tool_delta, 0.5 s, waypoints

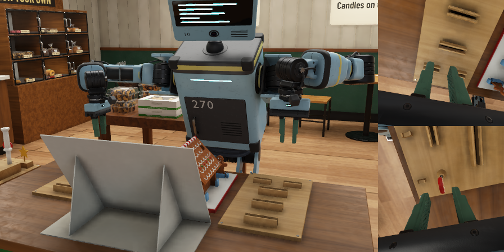R -356 391 1480, 4 100 -3, -35 -1 -94, 36. L 295 324 1122, 0 100 0, -94 0 34, 24. Base. Camera 515, 0 24 97, 100 1 0

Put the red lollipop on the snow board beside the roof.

R501501525499499500495 L500500500 B500500500
